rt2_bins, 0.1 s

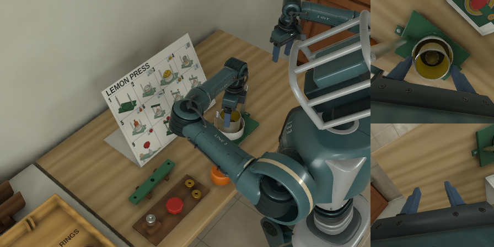R 403 -395 1044, 0 0 -100, 17 98 0, 55. L 404 -93 956, 0 0 -100, 38 -92 0, 88. Base. Camera -165 811 2033, 45 -52 -73, -75 -66 1

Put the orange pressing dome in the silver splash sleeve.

0 128 128 128 128 128 128 127 126 131 141 128 128 124 51 128 128 128
